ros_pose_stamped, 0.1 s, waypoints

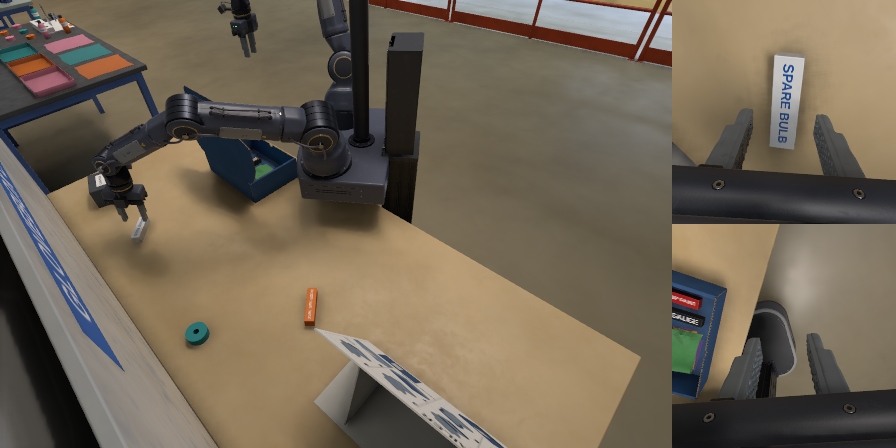R 445 -306 1147, 0 0 -100, -17 -98 0, 38. L 666 357 869, 12 3 -99, -96 -25 -12, 51. Base. Camera -198 1098 1675, 18 -69 -70, -98 -19 -6
right_pose: {position: {x: 0.4454, y: -0.3062, z: 1.1475}, orientation: {x: -0.996, y: 0.087, z: 0.002, w: 0.000}}
right_gripper: {position: 0.0377}
left_pose: {position: {x: 0.6665, y: 0.3572, z: 0.8692}, orientation: {x: -0.788, y: 0.612, z: -0.038, w: 0.047}}
left_gripper: {position: 0.0515}
base: {forward: 0.0000, left: 0.0000, turn_left: 0.000}

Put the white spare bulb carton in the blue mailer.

right_pose: {position: {x: 0.4452, y: -0.3063, z: 1.1475}, orientation: {x: -0.996, y: 0.087, z: 0.002, w: 0.000}}
left_pose: {position: {x: 0.6665, y: 0.3574, z: 0.8554}, orientation: {x: -0.791, y: 0.609, z: -0.038, w: 0.046}}
left_gripper: {position: 0.0455}
base: {forward: -0.0004, left: -0.0003, turn_left: 0.000}
